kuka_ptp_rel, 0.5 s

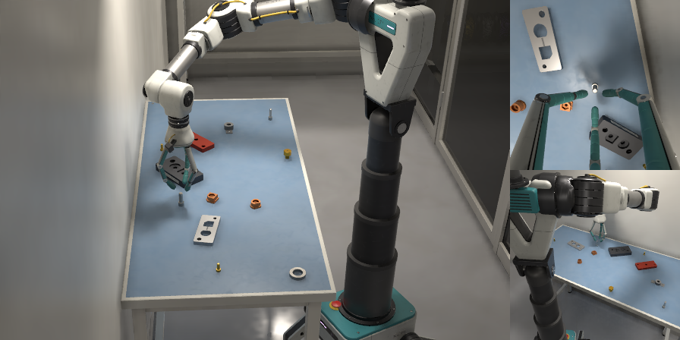R joints 71 46 -91 78 -101 73 -72, 558 -243 917, 0 0 -100, 28 -96 0, 34, tips 0 -23 199, 21 12 199, -20 12 200. Torso joints 527. Base. Camera 1281 1504 2113, -42 -75 -52, -88 48 1

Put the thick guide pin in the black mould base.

PTP_REL {A1 -1.66, A2 -2.63, A3 -0.23, A4 -3.79, A5 -0.52, A6 -1.82, A7 -0.86}
GRIP(16.6)
SET_thumb({thumb_x 0.0, thumb_y 7.2, thumb_z -0.4})
SET_index({index_x -7.2, index_y -4.1, index_z -1.0})
SET_middle({middle_x 7.1, middle_y -4.6, middle_z -1.2})
